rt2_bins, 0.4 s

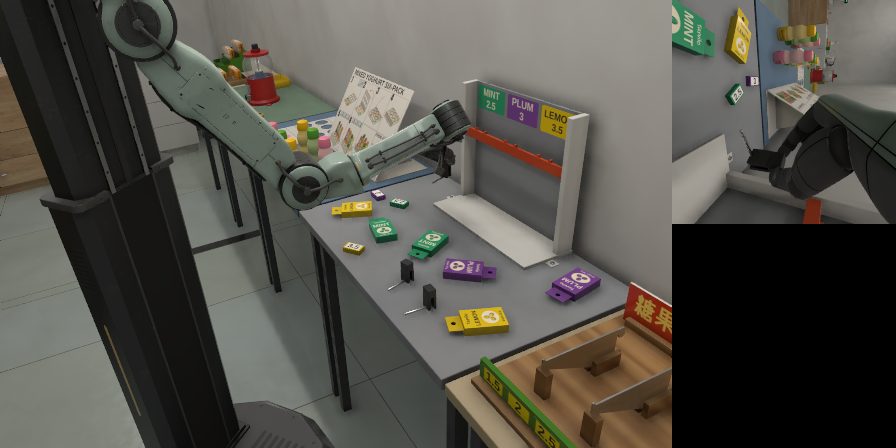R 399 590 167, 21 70 -68, -96 29 0, 6, tips 19 38 149, 21 76 150, 8 52 81, -13 49 73. Base. Camera 807 -652 715, -45 75 -48, 88 47 -10

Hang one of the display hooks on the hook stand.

0 162 163 192 127 130 74 255 128 128 128 128 128 128 128 129 126 128 129 126 128 128 128
